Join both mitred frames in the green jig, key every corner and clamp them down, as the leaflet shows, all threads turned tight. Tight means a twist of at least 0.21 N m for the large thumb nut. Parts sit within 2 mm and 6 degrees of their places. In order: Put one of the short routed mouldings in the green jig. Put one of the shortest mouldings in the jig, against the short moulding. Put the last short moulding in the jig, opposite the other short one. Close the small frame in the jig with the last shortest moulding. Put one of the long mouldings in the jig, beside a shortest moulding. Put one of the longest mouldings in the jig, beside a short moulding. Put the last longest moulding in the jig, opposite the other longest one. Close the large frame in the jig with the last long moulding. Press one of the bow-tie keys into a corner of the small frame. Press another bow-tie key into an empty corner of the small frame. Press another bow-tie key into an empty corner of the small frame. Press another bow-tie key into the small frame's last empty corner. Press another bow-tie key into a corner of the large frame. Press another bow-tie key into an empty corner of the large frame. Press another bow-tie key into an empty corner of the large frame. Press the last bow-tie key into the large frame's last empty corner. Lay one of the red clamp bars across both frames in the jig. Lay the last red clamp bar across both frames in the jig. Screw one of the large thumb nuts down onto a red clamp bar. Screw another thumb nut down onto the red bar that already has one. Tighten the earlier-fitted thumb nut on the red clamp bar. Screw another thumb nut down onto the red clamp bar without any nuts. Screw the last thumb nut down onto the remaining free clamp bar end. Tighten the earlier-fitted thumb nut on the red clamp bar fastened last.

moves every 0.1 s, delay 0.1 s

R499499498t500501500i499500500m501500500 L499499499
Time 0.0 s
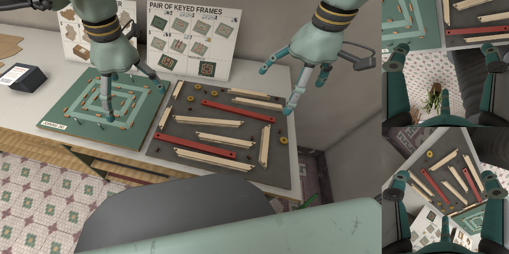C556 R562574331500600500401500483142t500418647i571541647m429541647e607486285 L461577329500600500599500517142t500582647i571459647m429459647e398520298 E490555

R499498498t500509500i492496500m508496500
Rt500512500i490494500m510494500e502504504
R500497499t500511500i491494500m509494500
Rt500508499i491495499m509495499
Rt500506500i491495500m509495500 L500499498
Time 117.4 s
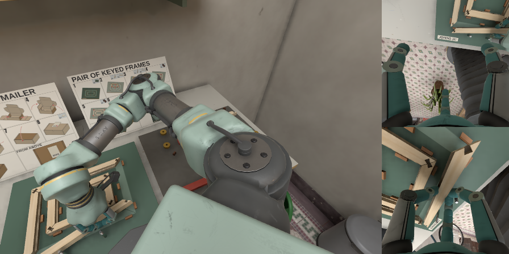C545 R435635291495600498547500411013t500478646i511508643m501508644e471564353 L396582250500600500542500591142t500582647i571459647m429459647e386525180 E435544

Re487461496
Re487460495
Re486461491
Re485462488
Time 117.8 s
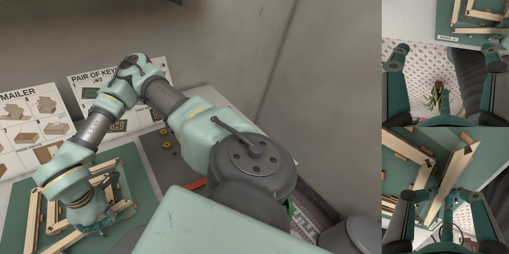C545 R435634291495600498546500411013t500478646i511508643m501508644e466550351 L396581250500600500542500591142t500582647i571459647m429459647e386524180 E435544

Re487464489
hold
hold
hold
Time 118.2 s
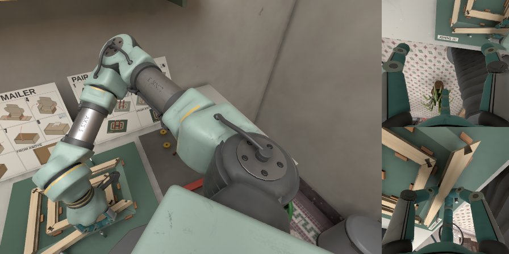C545 R435635291495600498546500411013t500478646i511508643m501508644e463542349 L396582250500600500542500591142t500582647i571459647m429459647e386525181 E435544

hold
R501499499501502502500
R501499498501505505500
R501500498502508509500
R501500497501509511500e501506501
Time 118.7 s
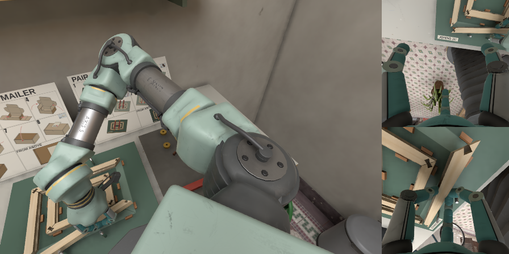C545 R435635291492600499543502410013t500478646i511508643m501508644e464543349 L396582250500600500542500591142t500582647i571459647m429459647e386525180 E435544

R501499498501508510500
R501499498500506507500
R501499498500504504500
hold
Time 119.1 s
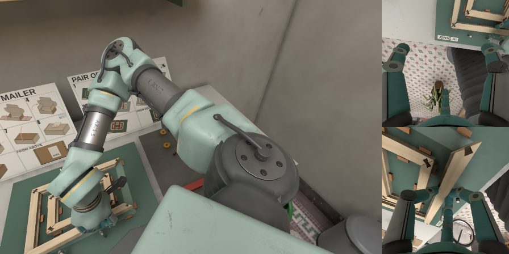C545 R435635291481598501535507406013t500478646i511508643m501508644e464545349 L396582250500600500542500591142t500582647i571459647m429459647e386525180 E435544

hold
R501499499501500501500
hold
hold
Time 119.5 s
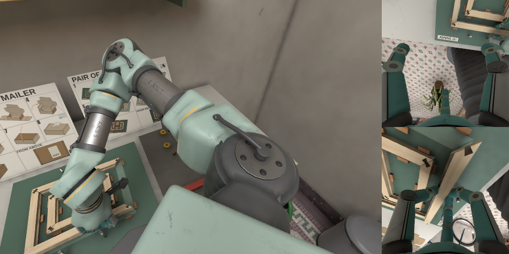C545 R435635290480598501533508406013t500478646i511508643m501508644e463545349 L396582250500600500542500591142t500582647i571459647m429459647e386525180 E435544

hold
hold
hold
R503502499505499505500
R505505499509499509500
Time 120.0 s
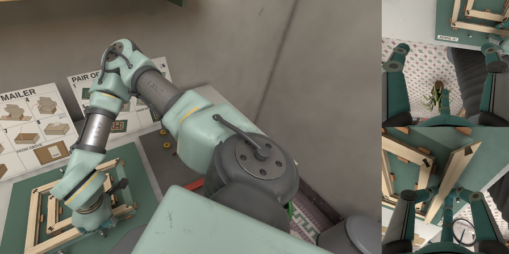C545 R435635291479598503533510406013t500478646i511508643m501508644e463545349 L396582250500600500542500591142t500582647i571459647m429459647e386525180 E435544

R505507498509499509500
R503508498
R501508499
R501508500e501512501
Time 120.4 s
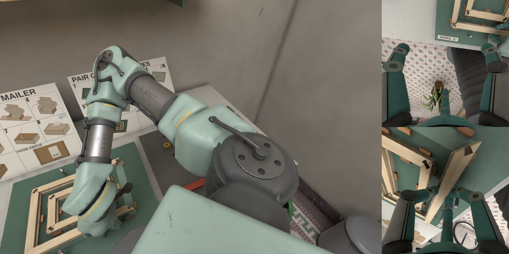C545 R435639291471595510533520408013t500478646i511508643m501508644e459548346 L396582250500600500542500591142t500582647i571459647m429459647e386525181 E435544

R501506500e504514503
R501504499e505513505
R501502498
R501500497
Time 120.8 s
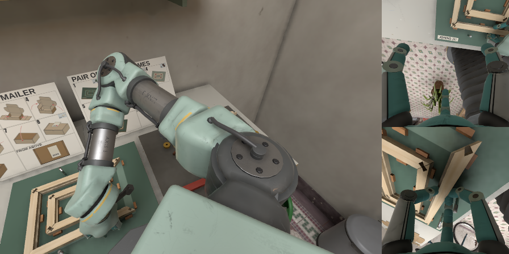C545 R435640291471595510533520408013t500478646i511508643m501508644e460552346 L396582250500600500542500591142t500582647i571459647m429459647e386524180 E435544

R500501497497499498500
R499501499494499497500
R499502501492499496500
R500501501491500496500
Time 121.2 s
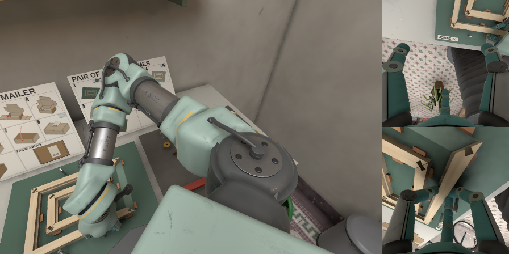C545 R435641290474596505534514407013t500478646i511508643m501508644e463553349 L396582250500600500542500591142t500582647i571459647m429459647e387524181 E435544

R500501501494500497500
hold
hold
hold
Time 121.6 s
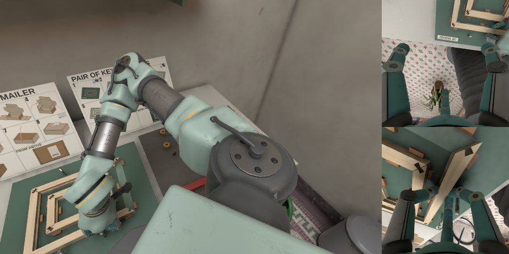C545 R435641290477597500535508406013t500478646i511508643m501508644e466553351 L396582250500600500542500591142t500582647i571459647m429459647e386524180 E435544

hold
R501499499
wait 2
Rt500516493i485491490m516486486
Rt500501500i499500500m501500500
Rt500499500i501501500m499501500
Rt500497500i502501500m498501500
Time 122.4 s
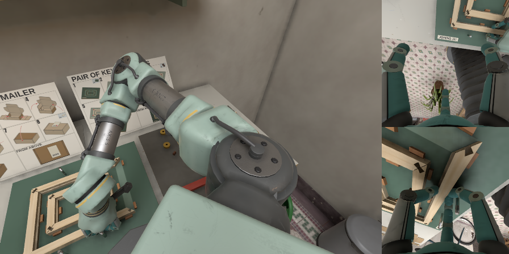C545 R435641290477597500535508406015t500476646i512508644m500509645e466553351 L396582250500600500542500591142t500582647i571459647m429459647e386524180 E435544

Rt500497499i502501499m497501499
Rt500492500i507504501m489504500
Rt500488500i511505502m476510500
Rt500491501i511505503m476506502
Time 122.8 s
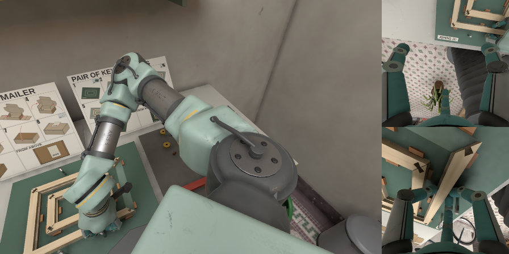C545 R435641290477597500535508407026t500470646i516511644m494512645e466553351 L396582250500600500542500591142t500582647i571459647m429459647e386524180 E435544

Rt500498500m484503501
Rt500504500i506503502m493499501
R501492499t500505500i506503502
R501479499i507503502
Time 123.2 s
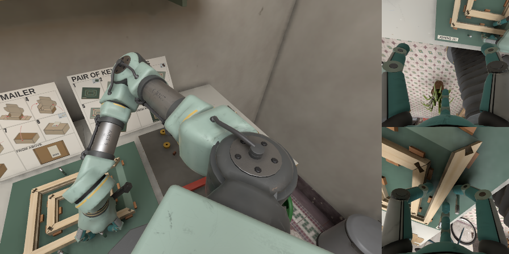C545 R435641290477597500535508407044t500467646i523513645m474516646e466553351 L396582250500600500542500591142t500582647i571459647m429459647e386524180 E435544

R503467507i506503502e511474507
R508461519500500499500i501500500e526465517
R514465536500499499500e545466525
R520475549500499498500i498499499e560474530
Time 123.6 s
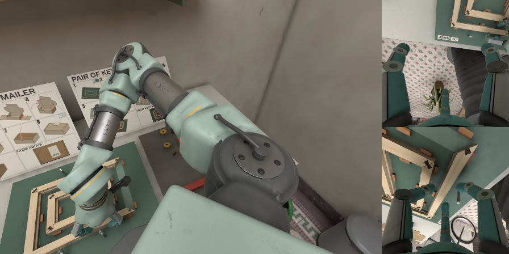C545 R436631294477597500535508407047t500469646i529516647m473516646e473543356 L396582250500600500542500591142t500582647i571459647m429459647e387524181 E435544

R523486559500499498500
R525493564500499497500i499500500e579499529
R528497565500499497500e583510524
R531499563501498497500e580513517
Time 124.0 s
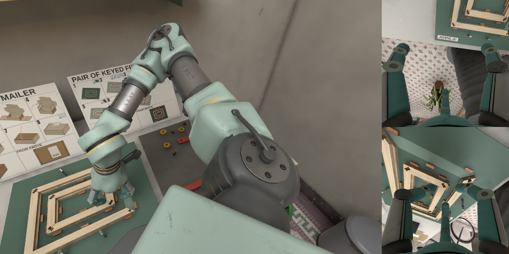C545 R443627314479598499536507407046t500469646i527516646m473516646e499541366 L396582250500600500542500591142t500582647i571459647m429459647e386525180 E435544

R534499561501498497500e578516510
R538499559501498497500e577515504
R541499557501498497500
R544499555501498497500
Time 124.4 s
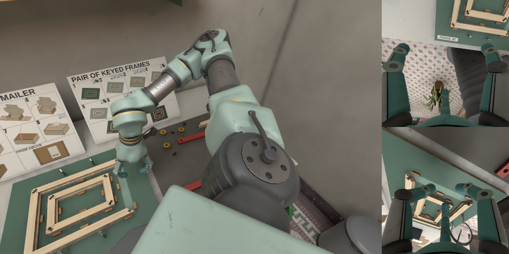C545 R455627335483598499538506408046t500469646i527516647m473516646e527546368 L396582250500600500542500591142t500582647i571459647m429459647e386525180 E435544

R546498553501498497500
R548499551501498497500
R550498550501498496500
R551499549501498496500
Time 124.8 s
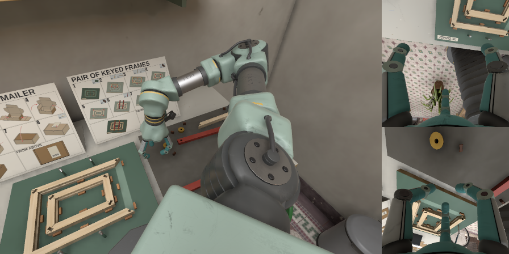C545 R470627354486599499540505409046t500469646i527516647m473516646e549552363 L396582250500600500542500591142t500582647i571459647m429459647e386525180 E435544

R552498548501498496500
R552499547501498497500
R552499547501498496500
R553499547
